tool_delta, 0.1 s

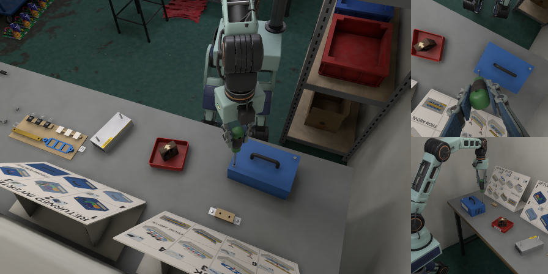R 49 626 391, 1 100 -1, 95 -1 33, 30. Base. Camera 875, -5 84 53, 100 5 0

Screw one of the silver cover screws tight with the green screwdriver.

R501501500499500443470 B500500500
